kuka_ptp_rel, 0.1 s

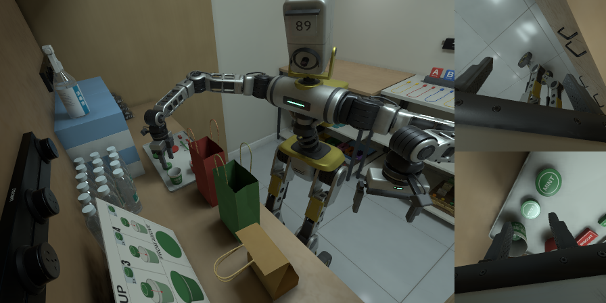R joints 102 51 -111 76 -79 81 -103, 517 -353 981, -1 0 -100, -81 -58 0, 55. L joints 105 95 -86 125 -80 106 -119, 291 396 1072, 0 0 -100, 50 -87 0, 110. Torso joints 446. Base. Camera 818 458 1574, -50 -64 -57, -74 66 -9

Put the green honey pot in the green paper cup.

R: PTP_REL {A1 -0.85, A2 -0.05, A3 -0.11, A4 -0.09, A5 -0.27, A6 -0.88, A7 -0.01}
